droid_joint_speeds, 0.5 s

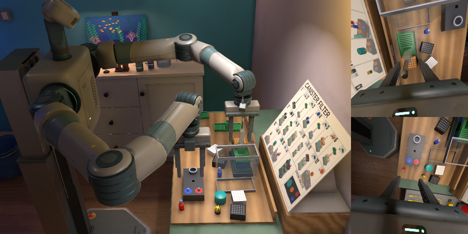R joints 98 56 -93 122 -85 90 -24, 505 -280 990, 0 0 -100, 100 1 0, 63. L joints 94 7 -102 65 98 -81 147, 712 0 924, 0 1 -100, -100 0 0, 63. Torso joints 696. Base. Camera 513 -1119 1720, -5 85 -52, 100 2 -5

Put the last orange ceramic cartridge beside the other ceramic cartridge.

[0.00, 0.00, 0.00, 0.00, 0.00, 0.00, 0.00, 0.51, 0.02, 0.22, 0.03, 0.36, -0.06, -0.01, -0.41, 0.50, 0.000, 0.000, 0.000, 0.000]
